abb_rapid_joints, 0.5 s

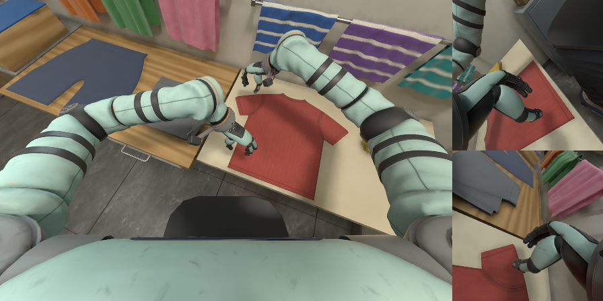R joints 63 41 -45 87 83 -74 26, 596 -94 872, -1 0 -100, 72 69 0, 37, tips 13 15 104, 18 64 105, 3 64 105. L joints 66 35 -59 119 103 -80 6, 329 -39 885, -1 0 -100, 27 96 0, 37, tips 13 -15 104, 18 -64 105, 4 -64 105. Torso joints 211. Base. Head 0 57. Camera 146 0 1308, 39 0 -92, 0 -100 0
T_ROB_R: MoveAbsJ [63.5,40.8,-45.2,87.1,82.7,-74.3,26.4], vmax, fine, tool0;
T_ROB_R: g_MoveTo 36.6;
T_ROB_R: Set_thumb [12.6,14.7,104.4];
T_ROB_R: Set_index [17.7,64.0,105.2];
T_ROB_R: Set_middle [3.5,63.9,105.1];
T_ROB_L: MoveAbsJ [66.4,34.6,-59.2,119.0,102.6,-80.2,6.2], vmax, fine, tool0;
T_ROB_L: g_MoveTo 36.6;
T_ROB_L: Set_thumb [12.7,-14.7,104.4];
T_ROB_L: Set_index [17.7,-64.0,105.2];
T_ROB_L: Set_middle [3.6,-63.8,105.1];
Set_torso [211.0];
Set_base [0.0,0.0,0.0];
Set_head [0.1,57.3];

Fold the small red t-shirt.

T_ROB_R: MoveAbsJ [67.8,46.1,-46.1,94.8,84.0,-75.7,32.6], vmax, fine, tool0;
T_ROB_R: g_MoveTo 36.3;
T_ROB_R: Set_thumb [12.7,14.6,104.4];
T_ROB_R: Set_index [17.7,63.6,105.4];
T_ROB_R: Set_middle [3.5,64.1,105.2];
T_ROB_L: MoveAbsJ [77.7,39.5,-64.6,124.6,101.9,-72.7,10.8], vmax, fine, tool0;
T_ROB_L: g_MoveTo 36.3;
T_ROB_L: Set_thumb [12.8,-14.7,104.4];
T_ROB_L: Set_index [17.7,-63.6,105.4];
T_ROB_L: Set_middle [3.6,-64.0,105.1];
Set_torso [159.9];
